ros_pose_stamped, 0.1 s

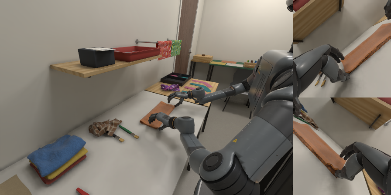R 559 -225 817, 50 17 -85, 80 29 53, 49, tips 17 14 124, 27 80 125, 6 80 125, -16 80 122. L 541 88 818, 52 -11 -85, -83 18 -53, 49, tips 17 -13 124, 26 -79 124, 6 -79 124, -15 -78 121. Base. Camera 262 688 1317, 46 -77 -43, -85 -52 2
right_pose: {position: {x: 0.5587, y: -0.2252, z: 0.8171}, orientation: {x: 0.551, y: 0.788, z: 0.223, w: 0.162}}
right_gripper: {position: 0.0493}
right_thumb: {thumb_x: 0.0170, thumb_y: 0.0141, thumb_z: 0.1235}
right_index: {index_x: 0.0265, index_y: 0.0795, index_z: 0.1249}
right_middle: {middle_x: 0.0056, middle_y: 0.0804, middle_z: 0.1246}
right_ring: {ring_x: -0.0156, ring_y: 0.0803, ring_z: 0.1217}
left_pose: {position: {x: 0.5412, y: 0.0876, z: 0.8177}, orientation: {x: -0.604, y: 0.748, z: -0.213, w: 0.174}}
left_gripper: {position: 0.0490}
left_thumb: {thumb_x: 0.0174, thumb_y: -0.0134, thumb_z: 0.1236}
left_index: {index_x: 0.0265, index_y: -0.0791, index_z: 0.1245}
left_middle: {middle_x: 0.0056, middle_y: -0.0786, middle_z: 0.1243}
left_ring: {ring_x: -0.0154, ring_y: -0.0780, ring_z: 0.1213}
base: {forward: 0.0000, left: 0.0000, turn_left: 0.000}

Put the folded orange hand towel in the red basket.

right_pose: {position: {x: 0.5586, y: -0.2251, z: 0.8170}, orientation: {x: 0.551, y: 0.788, z: 0.222, w: 0.162}}
right_gripper: {position: 0.0536}
right_thumb: {thumb_x: 0.0170, thumb_y: 0.0108, thumb_z: 0.1235}
right_index: {index_x: 0.0263, index_y: 0.0821, index_z: 0.1241}
right_middle: {middle_x: 0.0056, middle_y: 0.0812, middle_z: 0.1243}
right_ring: {ring_x: -0.0160, ring_y: 0.0815, ring_z: 0.1214}
left_gripper: {position: 0.0527}
left_thumb: {thumb_x: 0.0169, thumb_y: -0.0116, thumb_z: 0.1236}
left_index: {index_x: 0.0265, index_y: -0.0811, index_z: 0.1248}
left_middle: {middle_x: 0.0056, middle_y: -0.0814, middle_z: 0.1243}
left_ring: {ring_x: -0.0156, ring_y: -0.0809, ring_z: 0.1211}
base: {forward: -0.0001, left: 0.0000, turn_left: 0.000}
